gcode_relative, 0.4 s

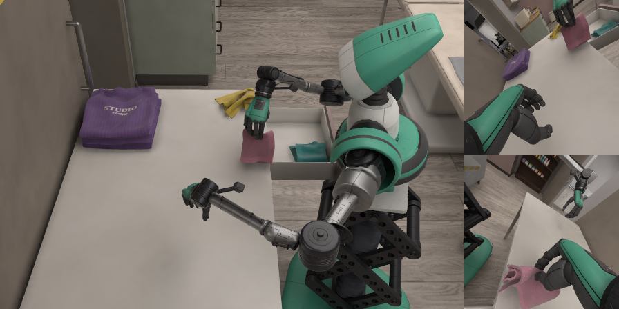R 397 -103 947, 1 5 -100, 9 100 5, 5, tips 12 34 125, 21 52 126, 10 55 127, -13 48 122, -27 48 109. L 485 302 955, 1 -3 -100, -51 86 -4, 41, tips 15 -19 124, 21 -75 125, 4 -75 125, -13 -75 122, -27 -77 109. Base. Camera 134 1310 2139, 19 -72 -67, -97 -26 1

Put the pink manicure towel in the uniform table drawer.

T1 G91 G1 X-20.4 Y-55.7 Z-3.8 A-1.3 B0.0 C-5.3 S0.0
T2 G91 G1 X0.0 Y0.0 Z0.0 A0.0 B0.0 C0.0 S41.0
